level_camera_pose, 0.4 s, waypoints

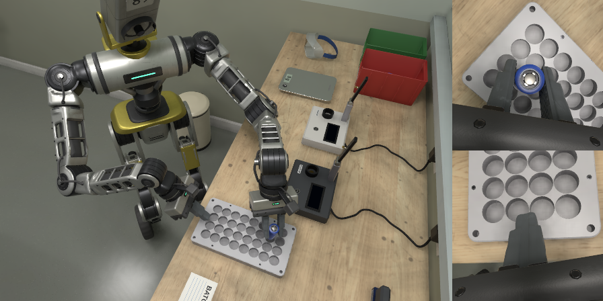R -62 797 429, 60 79 -15, -24 -1 -97, 0. L 122 753 358, 7 91 -40, -99 0 -16, 26. Camera 835, 0 76 64, 100 0 0
R485699357560579485476499403000 L530688340507591460401500484026

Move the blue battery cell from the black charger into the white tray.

R484701357558580485476500403000 L531689340506591460401500484018
